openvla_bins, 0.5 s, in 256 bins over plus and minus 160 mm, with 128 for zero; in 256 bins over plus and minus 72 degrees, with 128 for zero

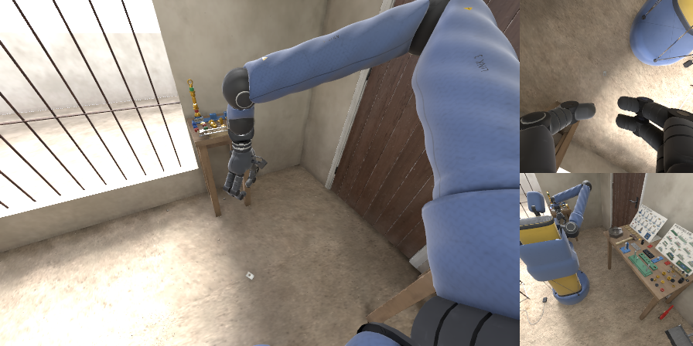R -58 63 648, -1 79 61, -52 51 -68, 31, tips 0 -27 159, 15 26 160, -15 26 160. Base. Head -14 38. Camera 1237, 0 -78 -62

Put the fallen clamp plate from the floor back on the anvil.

128 154 149 128 128 128 52 128 128 128 128 128 128 128 128 128 128 128 128 128 128
